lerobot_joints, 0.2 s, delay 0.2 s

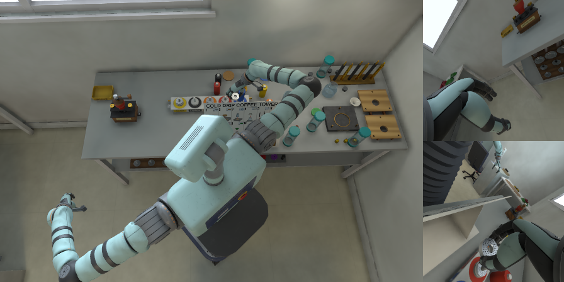R joints -7 92 -17 99 143 -56 -62, 331 -445 206, 0 0 -100, 48 88 0, 34, tips 13 16 104, 18 63 105, 4 64 105. L joints 14 80 -38 89 85 -31 12, 435 492 141, 0 0 -100, -99 13 0, 51, tips 13 -8 105, 18 -71 106, 4 -71 105. Torso joints 350. Base. Camera -177 160 1419, 30 -26 -92, -66 -75 -1
{"right_j1.pos": -6.7, "right_j2.pos": 91.5, "right_j3.pos": -17.2, "right_j4.pos": 99.3, "right_j5.pos": 142.8, "right_j6.pos": -56.3, "right_j7.pos": -61.8, "right_grip.pos": 43, "right_thumb_x.pos": 12.5, "right_thumb_y.pos": 16.4, "right_thumb_z.pos": 104.4, "right_index_x.pos": 18.0, "right_index_y.pos": 62.9, "right_index_z.pos": 105.3, "right_middle_x.pos": 3.7, "right_middle_y.pos": 63.7, "right_middle_z.pos": 105.0, "left_j1.pos": 14.5, "left_j2.pos": 79.9, "left_j3.pos": -38.2, "left_j4.pos": 88.6, "left_j5.pos": 85.4, "left_j6.pos": -31.5, "left_j7.pos": 11.8, "left_grip.pos": 63, "left_thumb_x.pos": 12.9, "left_thumb_y.pos": -7.5, "left_thumb_z.pos": 104.7, "left_index_x.pos": 17.8, "left_index_y.pos": -71.1, "left_index_z.pos": 105.6, "left_middle_x.pos": 3.8, "left_middle_y.pos": -70.9, "left_middle_z.pos": 105.4, "t1.pos": 350.3, "forward.pos": 0.0, "left.pos": 0.0, "turn_left.pos": 0.0}

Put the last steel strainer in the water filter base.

{"right_j1.pos": -7.4, "right_j2.pos": 91.7, "right_j3.pos": -16.7, "right_j4.pos": 99.3, "right_j5.pos": 143.3, "right_j6.pos": -56.1, "right_j7.pos": -62.4, "right_grip.pos": 24, "right_thumb_x.pos": 13.4, "right_thumb_y.pos": 26.7, "right_thumb_z.pos": 102.4, "right_index_x.pos": 17.6, "right_index_y.pos": 55.2, "right_index_z.pos": 104.2, "right_middle_x.pos": 3.8, "right_middle_y.pos": 60.0, "right_middle_z.pos": 104.2, "left_j1.pos": 14.1, "left_j2.pos": 80.3, "left_j3.pos": -38.0, "left_j4.pos": 89.3, "left_j5.pos": 84.8, "left_j6.pos": -31.2, "left_j7.pos": 12.6, "left_grip.pos": 63, "left_thumb_x.pos": 13.0, "left_thumb_y.pos": -7.6, "left_thumb_z.pos": 104.7, "left_index_x.pos": 17.8, "left_index_y.pos": -71.6, "left_index_z.pos": 105.6, "left_middle_x.pos": 3.9, "left_middle_y.pos": -71.0, "left_middle_z.pos": 105.4, "t1.pos": 350.3, "forward.pos": 66.0, "left.pos": 78.2, "turn_left.pos": 0.0}
